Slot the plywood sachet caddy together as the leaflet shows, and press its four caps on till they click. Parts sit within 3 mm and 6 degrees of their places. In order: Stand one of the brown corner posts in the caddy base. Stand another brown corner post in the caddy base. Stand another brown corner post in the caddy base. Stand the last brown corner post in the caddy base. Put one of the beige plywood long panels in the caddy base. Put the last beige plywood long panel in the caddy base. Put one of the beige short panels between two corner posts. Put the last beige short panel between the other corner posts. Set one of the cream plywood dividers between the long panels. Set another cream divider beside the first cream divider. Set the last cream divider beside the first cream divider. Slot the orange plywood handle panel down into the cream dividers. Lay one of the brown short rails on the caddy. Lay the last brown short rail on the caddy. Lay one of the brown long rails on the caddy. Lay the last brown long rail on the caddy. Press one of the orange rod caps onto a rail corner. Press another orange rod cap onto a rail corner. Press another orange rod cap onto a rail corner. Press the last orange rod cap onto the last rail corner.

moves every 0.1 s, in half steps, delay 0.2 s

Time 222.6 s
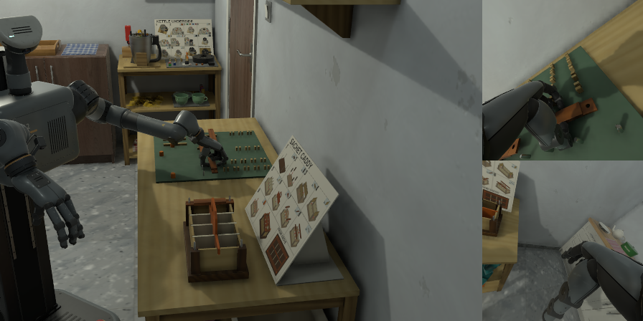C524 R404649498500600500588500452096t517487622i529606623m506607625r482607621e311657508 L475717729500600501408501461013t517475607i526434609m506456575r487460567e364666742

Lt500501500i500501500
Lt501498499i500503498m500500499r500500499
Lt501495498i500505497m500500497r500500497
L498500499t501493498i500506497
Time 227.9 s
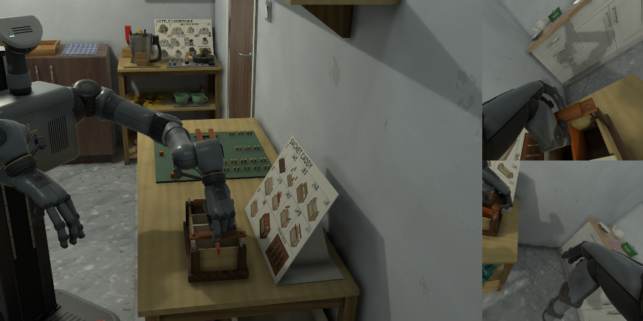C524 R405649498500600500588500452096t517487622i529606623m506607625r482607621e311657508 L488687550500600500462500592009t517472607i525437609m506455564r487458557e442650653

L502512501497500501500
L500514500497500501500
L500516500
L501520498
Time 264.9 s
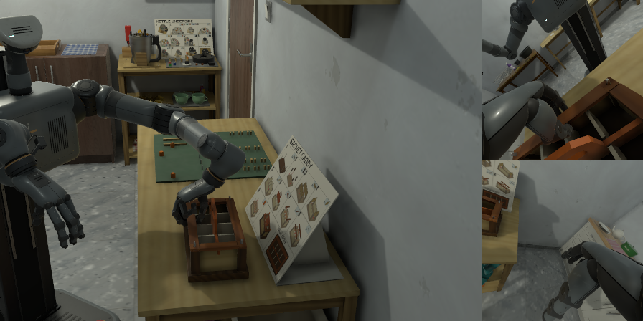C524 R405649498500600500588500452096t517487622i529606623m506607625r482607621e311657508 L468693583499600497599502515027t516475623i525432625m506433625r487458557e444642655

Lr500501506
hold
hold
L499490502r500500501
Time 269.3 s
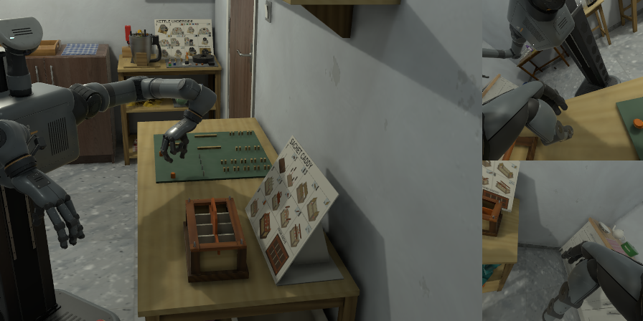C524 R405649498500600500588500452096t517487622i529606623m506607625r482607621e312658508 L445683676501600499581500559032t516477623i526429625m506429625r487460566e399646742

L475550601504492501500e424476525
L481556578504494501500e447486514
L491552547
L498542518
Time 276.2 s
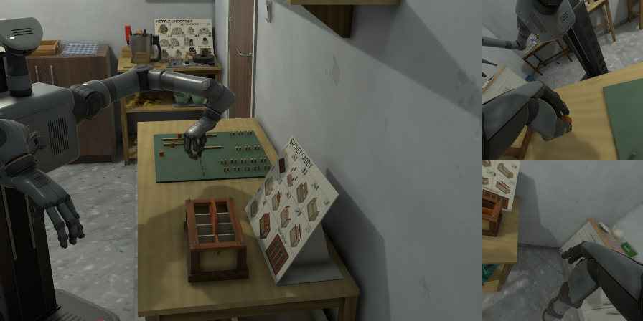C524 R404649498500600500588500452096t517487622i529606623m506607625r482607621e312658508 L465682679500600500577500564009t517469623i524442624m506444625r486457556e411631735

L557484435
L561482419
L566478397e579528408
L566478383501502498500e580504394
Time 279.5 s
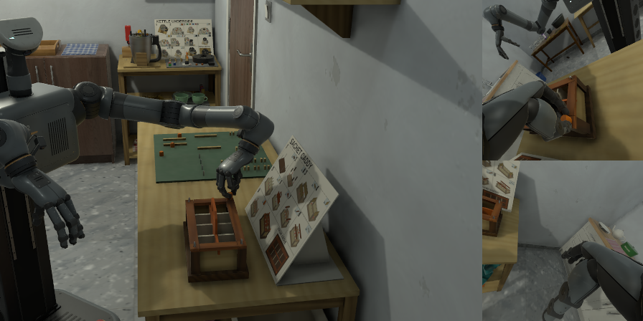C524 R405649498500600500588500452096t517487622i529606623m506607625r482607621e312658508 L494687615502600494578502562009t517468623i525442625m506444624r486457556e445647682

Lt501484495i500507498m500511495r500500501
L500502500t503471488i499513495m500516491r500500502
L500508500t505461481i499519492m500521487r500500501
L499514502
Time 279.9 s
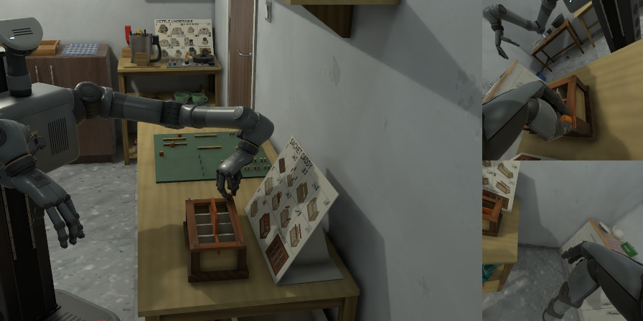C524 R405649498500600500588500452096t517487622i529606623m506607625r482607621e312658508 L494687615502600494578502562009t517468623i524442625m506444624r486457556e445647682

L499520502t504462481m500522487
L501526503r500500499
L502530501m500522486
L502532501t505462480i498520491m500520489
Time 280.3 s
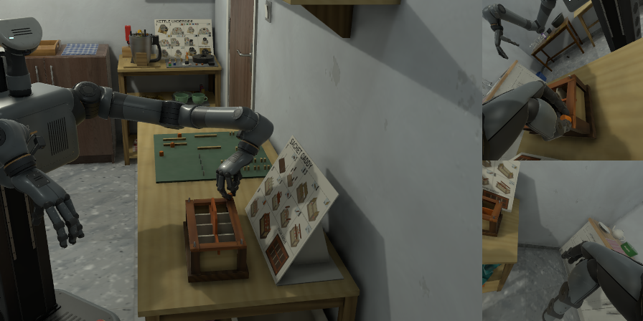C524 R404649498500600500588500452096t517487622i529606623m506607625r482607621e312658508 L494688615503600493578502562007t517467623i524443624m506444624r486457557e445648682

hold
hold
L502522501
L501514503
L502506501
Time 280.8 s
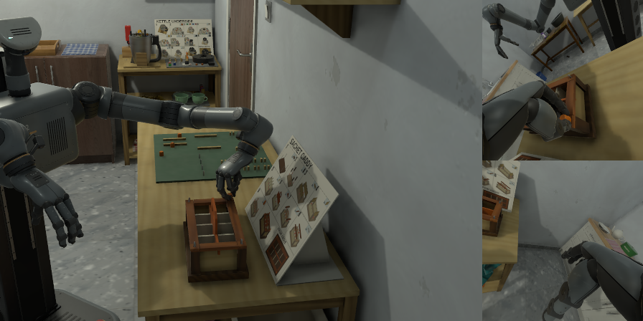C524 R404649498500600500588500452096t517487622i529606623m506607625r482607621e312658508 L494688615503600493578502562007t517467623i524444624m506444624r486457556e445648682

L502500501
L500500500
L500500500
hold
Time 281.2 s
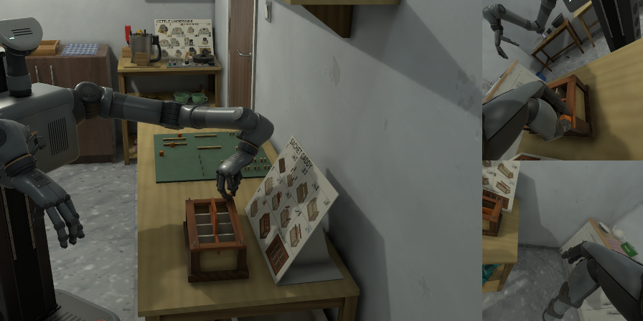C524 R405649498500600500588500452096t517487622i529606623m506607625r482607621e312658508 L494688615502600494578502562007t517466623i524443625m506443625r486457556e445648682

Lt504465483i498519491m500520489
Lt503471487i499515493m500517491
Lt503473489i499514494m500516492
hold
L500498500
L500496500
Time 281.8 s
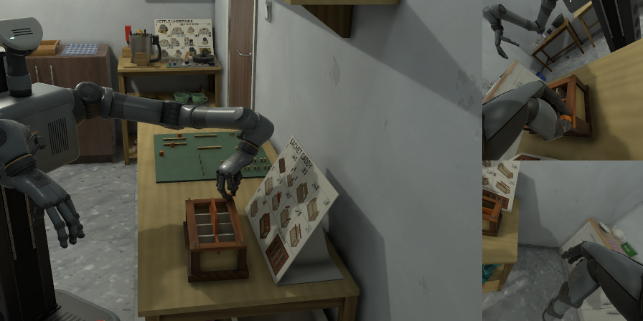C524 R405649498500600500588500452096t517487622i529606623m506607625r482607621e312658508 L494688615502600494578502562007t517467623i524443624m506444625r486457556e445648682

hold
L500494500
Lt503468486i499516493m500517491
Lt504465483i499518492m500519489
Lt505461480i498520491m500521488
Lt505462480
hold
Lm500521487
L500496500t503471487i499516493m500516491
Lt501489497i500505498m500506497
L500498500t500501500i500499500m500499500
Lt500501500i500499500m500499500
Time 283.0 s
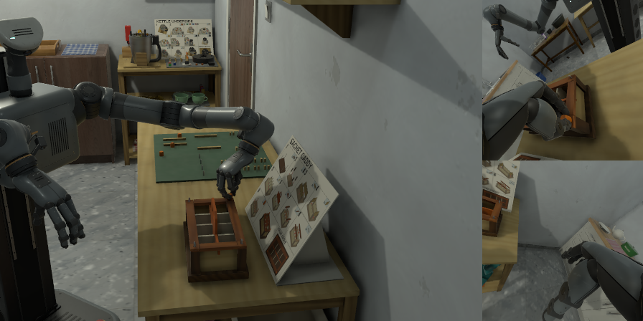C524 R405649498500600500588500452096t517487622i529606623m506607625r482607621e312658508 L494687615502600494578502562008t518467623i524442625m506443625r486457556e445648681

L499498502t500501500i500499500m500499500
L499488502t500502500i500499500m500498500
L497478501t500505499i500495499m500493499r500501502
L498474499t499510500i501489499m500487499r500501505e503482503
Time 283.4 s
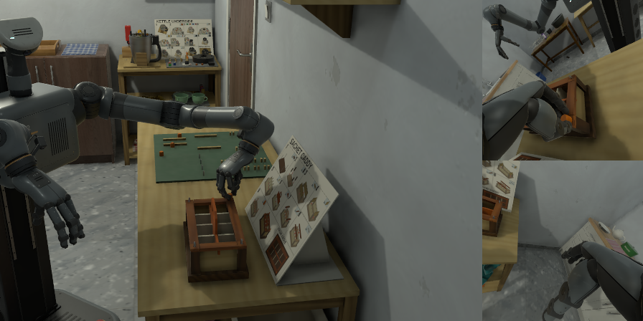C524 R405649498500600500588500452096t517487622i529606623m506607625r482607621e312658508 L495686615502600494578502562013t518469623i525439625m506440626r486457556e445647682

L500478500t499507500i501490500m500489499r500502506e502484501
Lm500494500r500502506
Lm500499500r500501505
L499500502r500500504
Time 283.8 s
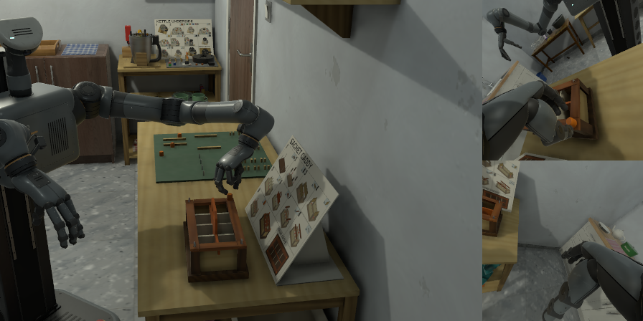C524 R405649498500600500588500452096t517487622i529606623m506607625r482607621e312657508 L495682615502600494578502562032t517477623i526429625m506429624r487460563e445645682

hold
hold
hold
hold
Le499518491
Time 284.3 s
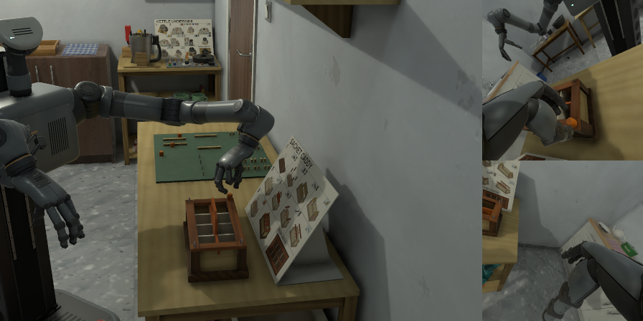C524 R405649498500600500588500452096t517487622i529606623m506607625r482607621e312657508 L494682616502600494578502562032t517478623i526429625m506429625r487460566e445645682

Le496530486
Le495532484
hold
hold
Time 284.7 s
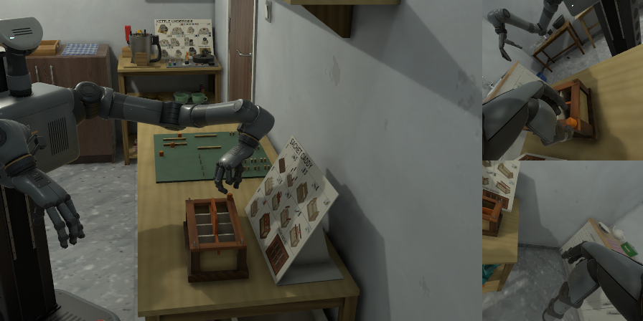C524 R405649498500600500588500452096t517487622i529606623m506607625r482607621e312657508 L495682615502600493578502562032t517478623i526429625m506429625r487460566e444650679

hold
L492496518
L482492541500498500500e494496557
L472494571500490500500e481500595
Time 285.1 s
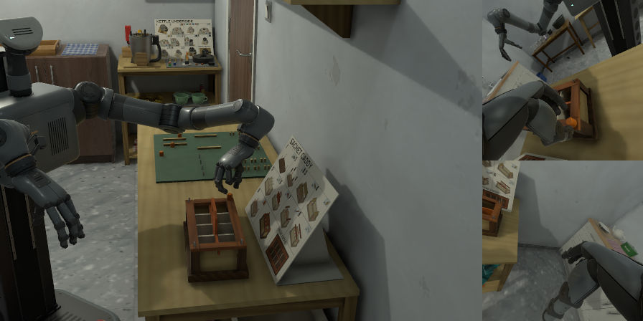C524 R405649497500600500588500452096t517487622i529606623m506607625r482607621e312657508 L494682617502600494578502562032t517478623i526429625m506429625r487460566e444651681

L462498597500482500500e464506621
L453502615499474502500
L451504623501470503500
L452504621501468503500e419486625
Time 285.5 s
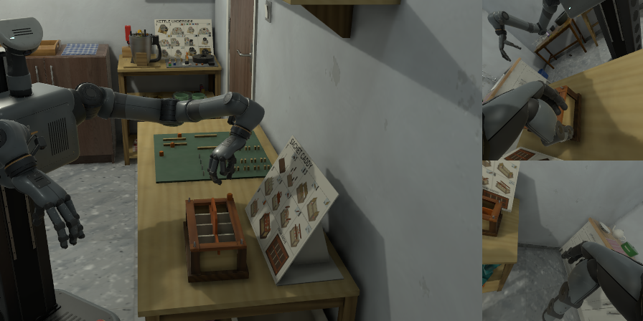C524 R405649498500600500588500452096t517487622i529606623m506607625r482607621e312658508 L486681636504600494570502572032t517478623i526429625m506429625r487460566e437651705

L453504617501466503500e410474613
L456506608501466503500
L460506596501468503500e412480576
L460506594501468503500e412532555
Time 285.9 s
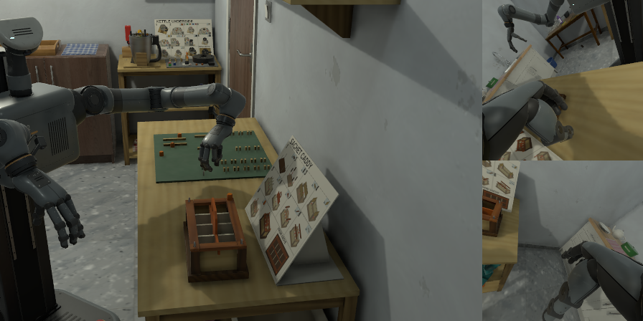C524 R405649498500600500588500452096t517487622i529606623m506607625r482607621e312658508 L476682661504600496550501587032t517478623i526429625m506429625r487460566e418645731

L456508608501464503500e400558547
L453510622501458503500e385558542
L449510628501454503500e382548532
L448512630501452504500e383540522
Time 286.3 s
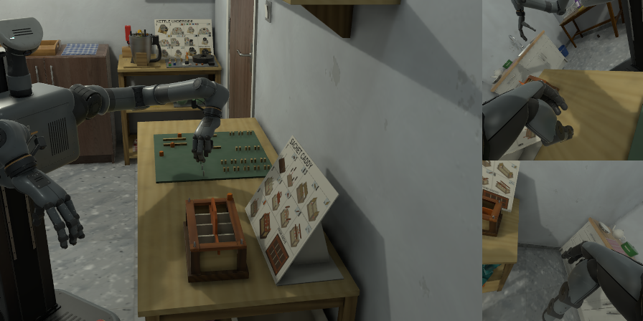C524 R405649498500600500588500452096t517487622i529606623m506607625r482607621e312657508 L467683683504600497525502597032t517478623i526429625m506429625r487460566e396654741

L449512628501454504500
L450514627501454503500
L450516627503456503500
L449516628501456504500
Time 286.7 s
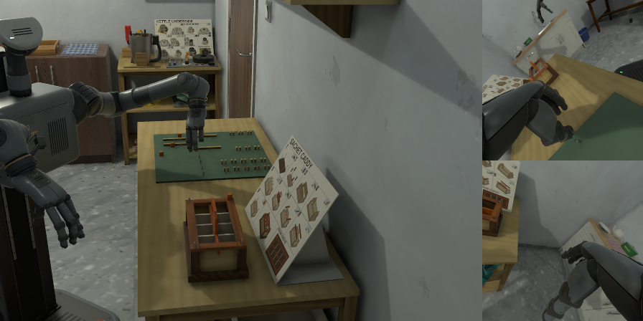C524 R405649498500600500588500452096t517487622i529606623m506607625r482607621e312658508 L455685710504600499491502600032t517478623i526429625m506429625r487460566e371662744

L450516627501458504500
L448518626501460504500
L448520626501462503500
L448524624499464502500
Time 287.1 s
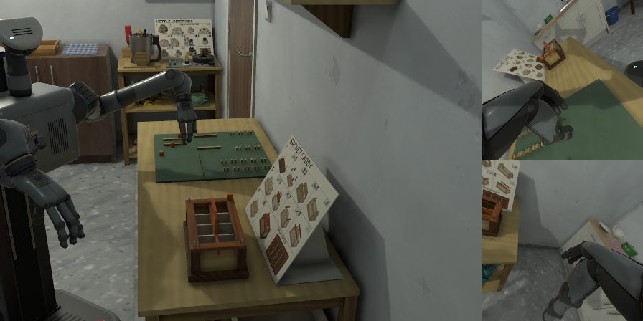C524 R405649498500600500588500452096t517487622i529606623m506607625r482607621e312657508 L444688738502600500460501592032t517478623i526429625m506429625r487460566e355665742

L449526622499468502500
L453530617501474503500
L458536602501482503500
L467540580502490501500
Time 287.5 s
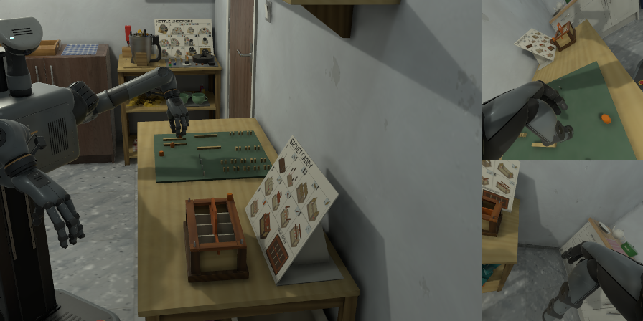C524 R404649498500600500588500452096t517487622i529606623m506607625r482607621e312657508 L433693764501600500439501580032t517478623i526429625m506429625r487460566e349665741

L482540547
L494536517
L499524502
L500514500
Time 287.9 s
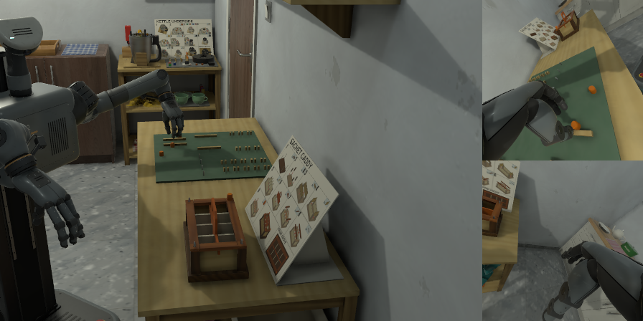C524 R405649498500600500588500452096t517487622i529606623m506607625r482607621e312658508 L429701776501600500436501577032t517478623i526429625m506429625r487460566e349666740

L500506500
hold
hold
L501504498
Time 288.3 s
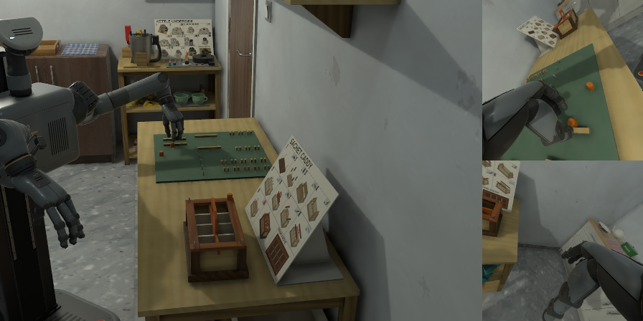C524 R405649498500600500588500452096t517487622i529606623m506607625r482607621e312657508 L429703776501600500436500577032t517478623i526429625m506429625r487460566e350666740

L501516498
L501530496499500502500
L501532498
L501526498
L500516500
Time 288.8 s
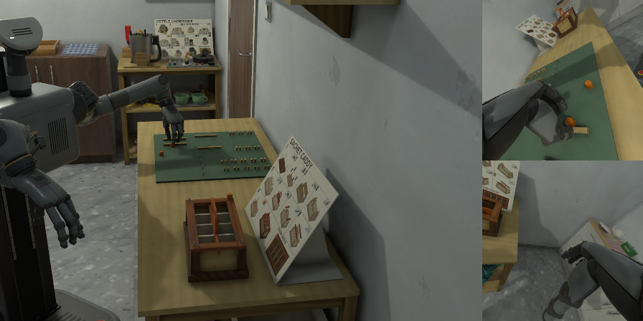C524 R404649498500600500588500452096t517487622i529606623m506607625r482607621e312657508 L429708775500600500436500577032t517478623i526429625m506429625r487460566e350668739

L500508500
hold
L500506500498500499500t500500501
hold
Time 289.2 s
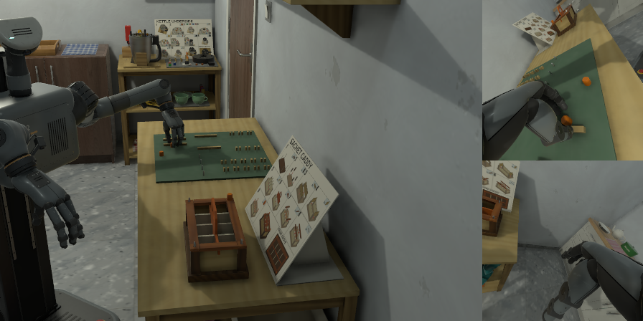C524 R404649497500600500588500452096t517487622i529606623m506607625r482607621e312657508 L429710775500600501436499577032t517478623i526429625m506429625r487460566e350669739

Lt500499501
Lt500498500i500503500m500503500
Lt500495500i500505500m500505500
Lt500494500i500505500m500505500
Li500505500m500505500
Lt500494500i500505500m500505500
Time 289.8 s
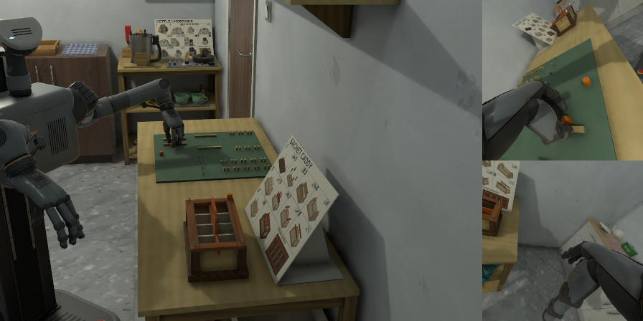C524 R404649498500600500588500452096t517487622i529606623m506607625r482607621e312658508 L429710775500600501436500577028t516476624i525432625m506432625r487460566e350669739

Lt501493499i499505500m500505500
Lt501492499i499505500m500505500
L503508499t501497499i499506500m500505500
Li499506500m500505500
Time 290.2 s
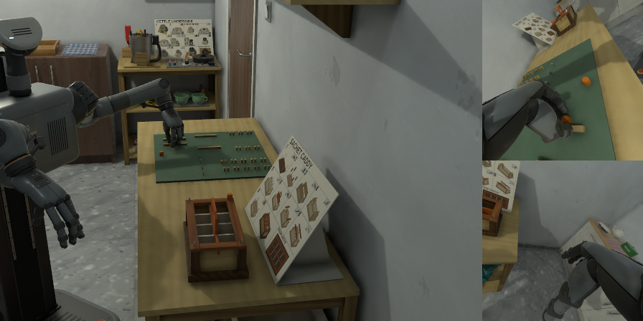C524 R404649498500600500588500452096t517487622i529606623m506607625r482607621e312658508 L429710775500600501436499577020t516474624i525438625m506438625r487460566e350668739

R500500500 Li499506500m500505500
Li500502500m500501500
R501500503 Lt501492499i500502499m500501499
Lt501486497i500504498m500502498r500500497
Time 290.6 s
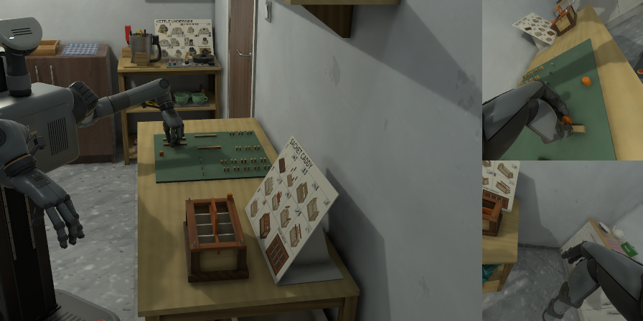C524 R404649497500600500588500452096t517487622i529606623m506607625r482607621e311658508 L429710775500600501436499577016t517476624i524443626m506444625r487460566e350669739

Lt501482496i500506497m500505497
Lr500500497
Lt502483496i499506498r500500497
Li499507498m500505498r500500497
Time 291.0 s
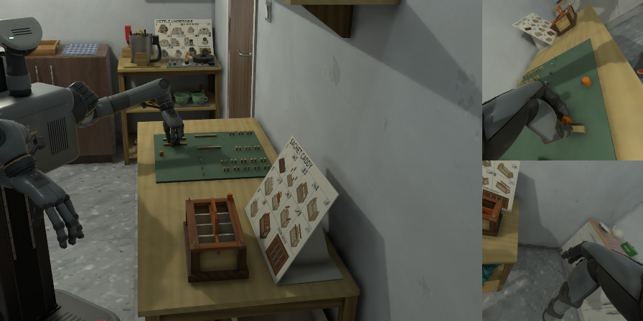C524 R404649498500600500588500452096t517487622i529606623m506607625r482607621e312658508 L429710775500600501436499577014t516475624i524444624m506445624r487460564e350669739

Lr500500497
Lr500500497
hold
Lr500499498
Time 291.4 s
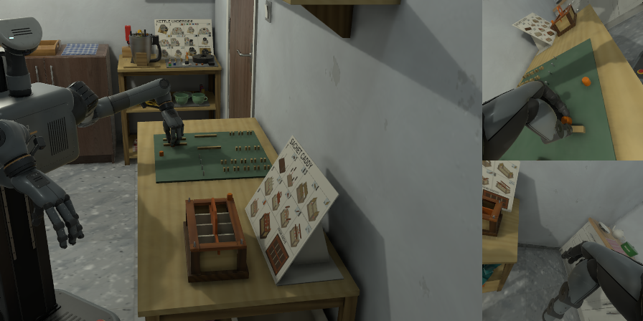C524 R404649498500600500588500452096t517487622i529606623m506607625r482607621e312658508 L429710775500600501436499577013t516475624i524445624m506445623r487460560e350669739

Lr500499498
hold
Lr500499499
Lr500499499
Lr500499499
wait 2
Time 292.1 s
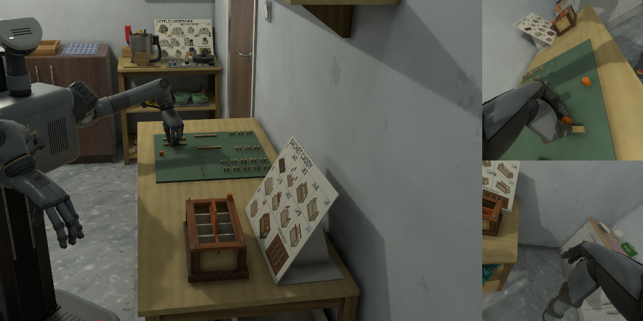C524 R404649498500600500588500452096t517487622i529606623m506607625r482607621e312658508 L429710775500600501436500577013t516475624i524445624m506445623r486457556e350669739

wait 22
L502504501
L502494501
L501480498
L503458486500502500500
R501500498 L506442468500504500500t502489498m500504499
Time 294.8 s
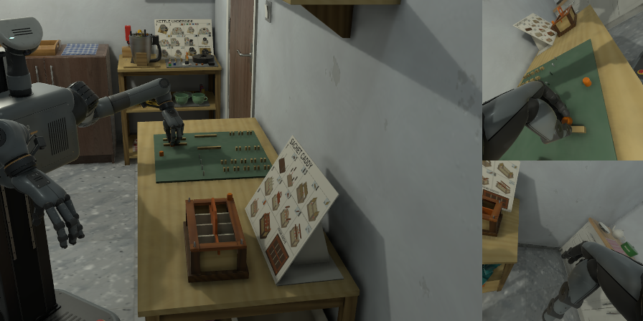C524 R404649498500600500588500452096t517487622i529606623m506607625r482607621e312658508 L429708775500600500436500577008t515470623i524445624m506446623r486457556e350668739

L514438433500512500500t502492498m500503499
L519444403500522500500
R500500500 L525452386498528499500t502491498
L526460378498532499500t501489497m500504498e507496504
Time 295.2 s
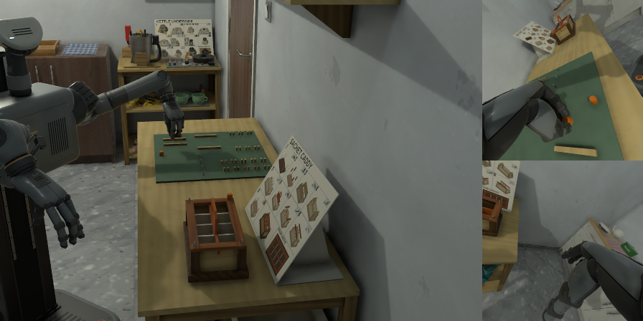C524 R405649498500600500588500452096t517487622i529606623m506607625r482607621e312657508 L432696762500600501444499583008t516471623i524445625m506446624r486457556e348667739

L527466374500536500500t501488497i499508497
L528470372500538500500t502487497m500505498
L528472370498542499500
L528474372498542499500
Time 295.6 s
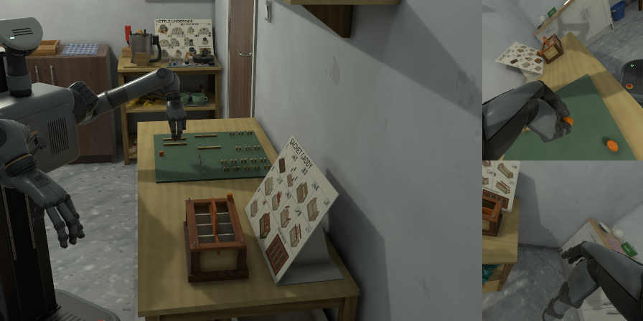C524 R404649498500600500588500452096t517487622i529606623m506607625r482607621e312658508 L437688735500600501467499594008t515470623i524446624m506446624r486457556e351666741

L528476372498542499500
L528478370498544499500
L528480370498546499500e589480511
L528482370498544499500e597470507
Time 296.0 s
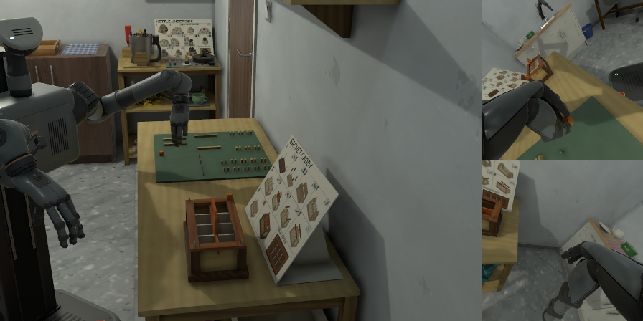C524 R404649498500600500588500452096t517487622i529606623m506607625r482607621e312658508 L443683707500600501498499600008t515470623i524446624m506446624r486457556e365665743

L528482370498544499500e608462500
L528484370498544499500
L529484368499544497500
L528484370499542497500
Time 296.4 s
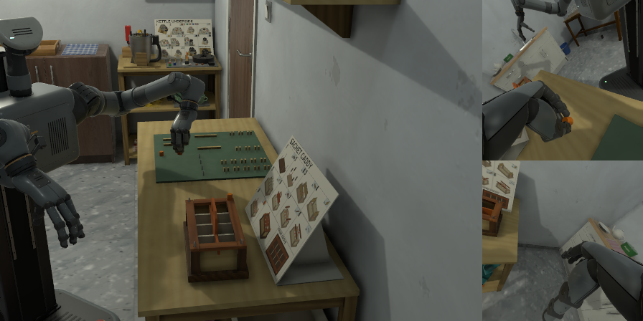C524 R404649498500600500588500452096t517487622i529606623m506607625r482607621e312658508 L449679679500600501532500595008t515470623i524446624m506446624r486457556e388657743

L524488390498534499500e602424464
L519490410498526499500e579434465
L518492422496522499500e568454459
L520492420496522499500
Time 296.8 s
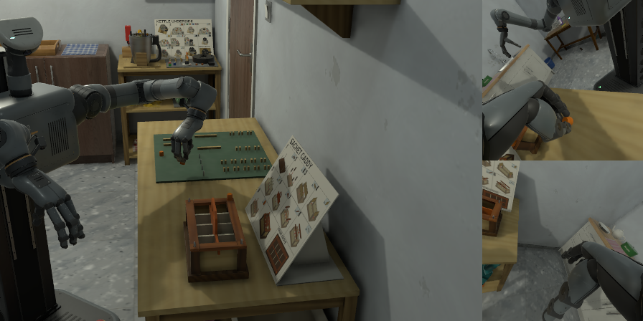C524 R405649498500600500588500452096t517487622i529606623m506607625r482607621e312657508 L454677655500600501555499583008t515470623i524446624m506446624r486457556e411641736

L523494413497522497500
L524494403499524497500
L524494390498524499500
L523494381498524499500
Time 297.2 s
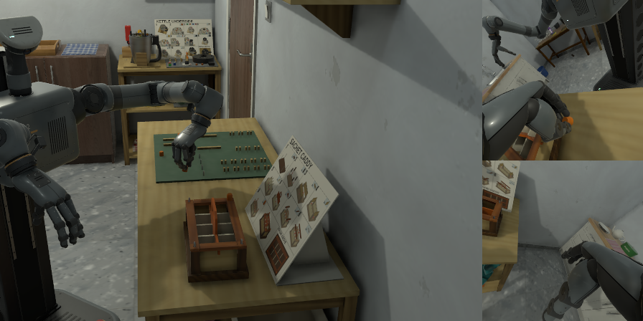C524 R405649498500600500588500452096t517487622i529606623m506607625r482607621e311657508 L458676637501600500569499572008t515470623i524446624m506447624r486457556e427645721

L521500393501518498500
L516504413501508498500
L512512445
L506520475
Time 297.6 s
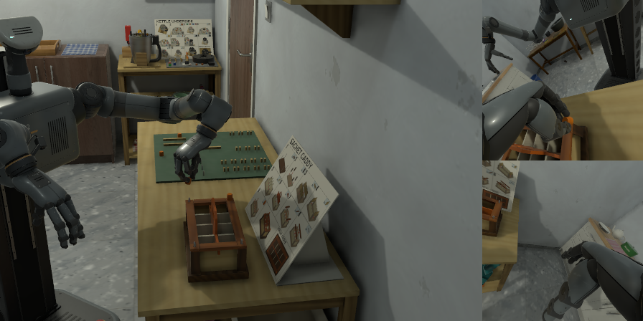C524 R405649497500600500588500452096t517487622i529606623m506607625r482607621e311657508 L463676614500600501578499563007t515470623i524445624m506447624r486457556e440651698

L503520492t501490497i499507497
L502514501498500499500t501492498i500506498m500504498
L502510501
L500506500
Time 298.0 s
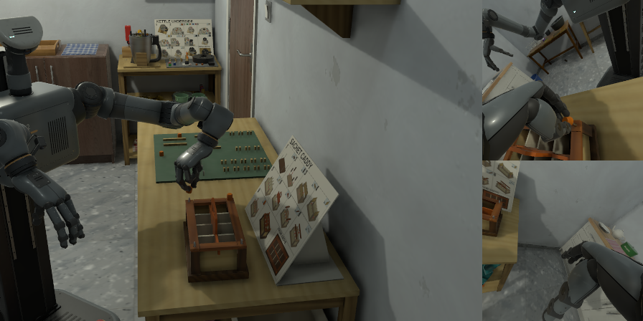C524 R405649498500600500588500452096t517487622i529606623m506607625r482607621e311657508 L464679610501600500578499563008t515470623i524446624m506447624r486457556e440653695

L500504500
L499502502
hold
hold
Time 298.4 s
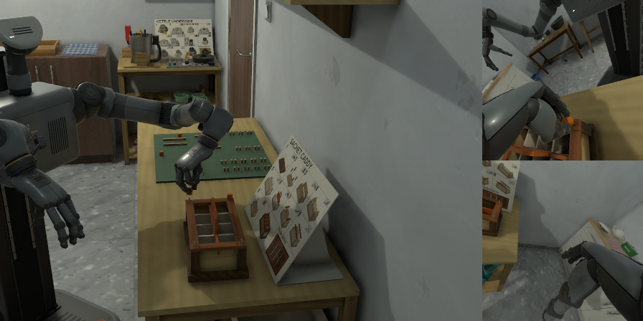C524 R405649498500600500588500452096t517487622i529606623m506607625r482607621e311657508 L464680610501600500578500563008t515471623i524446625m506447624r486457556e440653695

hold
L500502500499500497500
L498504499499500496500
L498502499500500494500
L498502499500500494500
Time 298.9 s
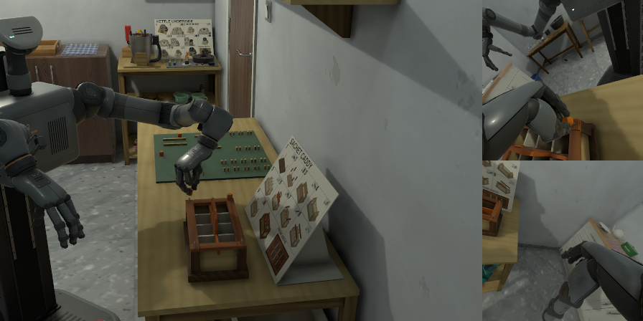C524 R405649498500600500588500452096t517487622i529606623m506607625r482607621e311657508 L464681610502600499578499563008t515471623i524446625m506447624r486457556e440653696

L498502499502500494500
L498502499502500494500
L498500499500500494500
L498502499500500494500
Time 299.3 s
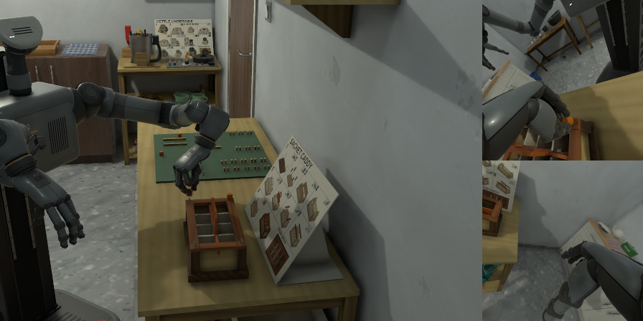C524 R405649498500600500588500452096t517487622i529606623m506607625r482607621e311657508 L463681610507600500578494563008t515471623i524446625m506447624r486457556e440653696

L498502499500500494500
L498502499500500494500
L498502499499500496500
L498502499499500496500
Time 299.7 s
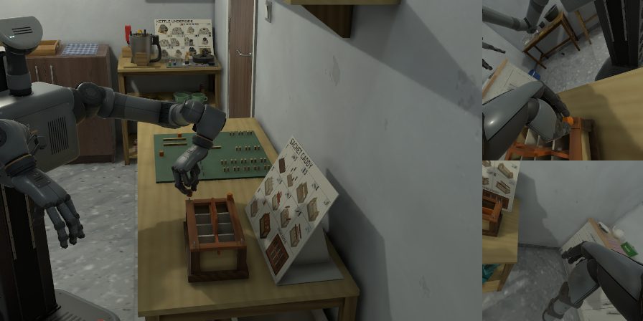C524 R405649498500600500588500452096t517487622i529606623m506607625r482607621e311657508 L463682610512599500577491563008t515471623i524446625m506447624r486457556e439653697

L498502499502500494500
L497502501502500494500
L498506499499500496500
L500512500
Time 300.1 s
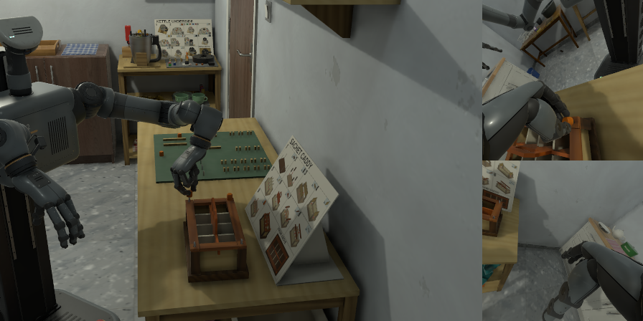C524 R405649498500600500588500452096t517487622i529606623m506607625r482607621e311657508 L463682610516599501577487562008t515471623i524446625m506447624r486457556e439653698

L500514500
L500516500
L500514500
L500508500
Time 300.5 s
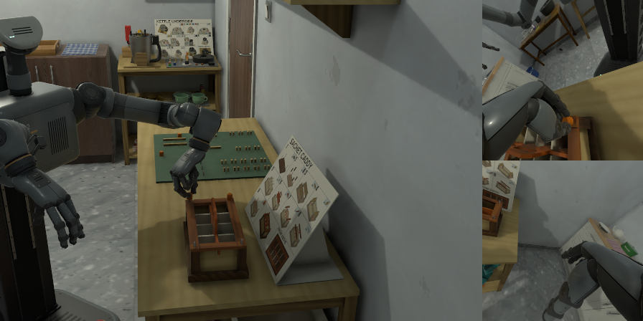C524 R405649498500600500588500452096t517487622i529606623m506607625r482607621e311657508 L463685610517599500577487563008t515471623i524446625m506447624r486457556e439654698

hold
hold
Lt502489497i499507497m500506496r500500501
L500502500t503480494i499512495m500510494
L499506502t504472490i499515493m500513492
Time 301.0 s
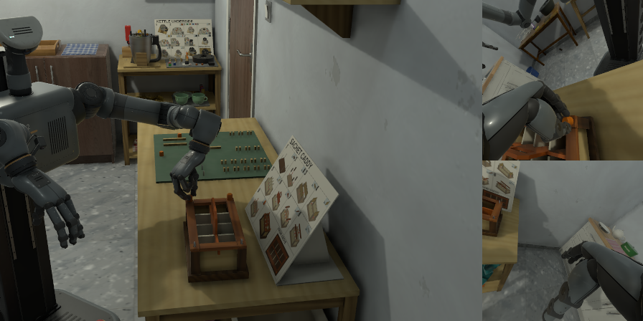C524 R405649498500600500588500452096t517487622i529606623m506607625r482607621e311657508 L463686610516599500577487563008t515470623i524446625m506447624r486457556e438654699

L499512502t504472489
L502516501t506468487i499516493m500515491
L502522501t507465484i499518491m500517489
L502524501t508462482i498520490m500519488r500500499
